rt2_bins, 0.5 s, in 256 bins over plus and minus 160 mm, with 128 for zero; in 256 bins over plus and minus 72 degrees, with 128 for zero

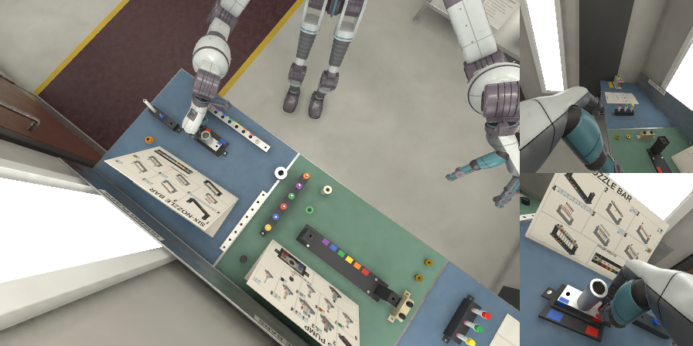R 689 -426 916, 2 -2 -100, 88 -47 3, 0, tips 21 45 153, 25 70 155, 9 56 79. L 743 484 1238, 62 -16 -77, -26 -97 0, 119, tips 21 14 152, 30 -130 154, 6 -130 154. Base. Camera 990 -75 2014, -18 -6 -98, -25 97 -1

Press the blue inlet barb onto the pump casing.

0 128 128 128 128 128 128 240 129 123 128 127 133 128 128 128 132 128 128 128 128 128 128 0 128 128 128 128 128 128 128 128 128 128 128 128
